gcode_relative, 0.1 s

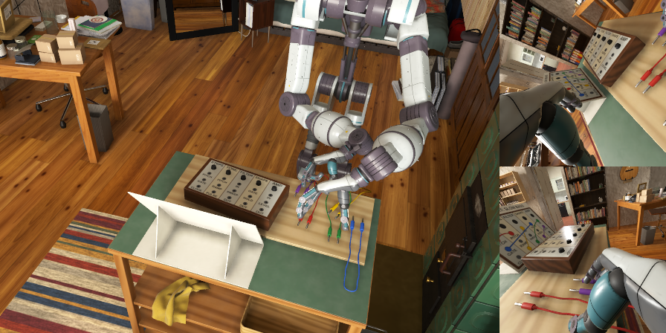R 632 64 853, 68 -1 -74, -2 -100 -1, 49, tips 22 11 153, 21 106 155, 8 54 93. L 931 153 1005, 50 1 -86, -2 100 0, 119, tips 21 14 152, 30 -130 154, 6 -130 154. Base. Camera 1919 257 2044, -71 -26 -66, -38 92 4

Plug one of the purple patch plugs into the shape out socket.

T1 G91 G1 X1.5 Y0.3 Z-1.6
